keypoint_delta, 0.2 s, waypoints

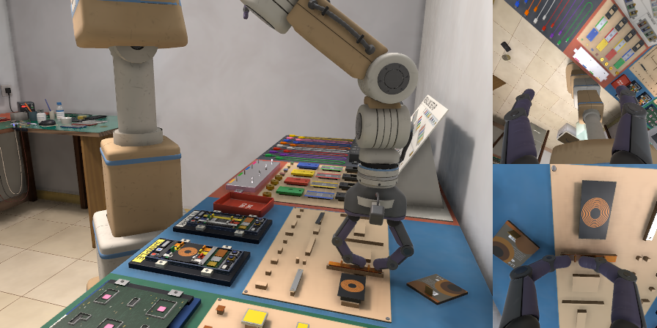R 201 330 576, 0 100 0, -95 0 32, 10, tips 0 -14 130, 0 13 130. L 29 -142 1275, 0 100 0, 42 0 -91, 126, tips 0 75 146, 0 -74 147. Base. Camera 1145, 0 26 97, 100 0 0

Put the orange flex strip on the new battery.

R499500501t500500500i500499500 L500500500500500500500500500 B500500500
